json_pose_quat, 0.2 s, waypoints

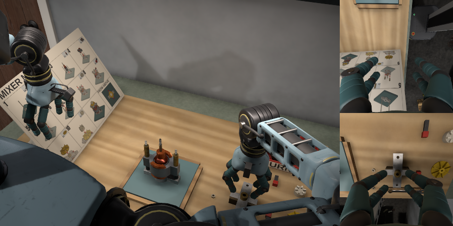R 446 -314 96, 0 0 -100, -3 -100 0, 36, tips 18 -26 131, 19 26 131, -19 26 131, -19 -26 131. L 391 192 215, 1 0 -100, -100 6 -1, 74, tips 18 45 131, 19 -45 131, -19 -45 131, -19 45 131. Base. Camera -116 -324 780, 72 27 -64, 34 -94 -1
{"right": {"position": [0.446, -0.314, 0.096], "rotation": [0.002, -1.000, 0.014, 0.001], "gripper": 0.036, "thumb": [0.018, -0.026, 0.131], "index": [0.019, 0.026, 0.131], "middle": [-0.019, 0.026, 0.131], "ring": [-0.019, -0.026, 0.131]}, "left": {"position": [0.391, 0.192, 0.215], "rotation": [0.001, -0.687, 0.726, -0.004], "gripper": 0.074, "thumb": [0.018, 0.045, 0.131], "index": [0.019, -0.045, 0.131], "middle": [-0.019, -0.045, 0.131], "ring": [-0.019, 0.045, 0.131]}, "base": [0.000, 0.000, 0.000]}

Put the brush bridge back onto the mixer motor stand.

{"right": {"position": [0.446, -0.318, 0.091], "rotation": [0.000, -1.000, 0.030, 0.001], "index": [0.019, 0.027, 0.131], "middle": [-0.019, 0.025, 0.131]}, "left": {"position": [0.391, 0.193, 0.215], "gripper": 0.076, "thumb": [0.018, 0.046, 0.131]}, "base": [0.000, -0.001, 0.000]}
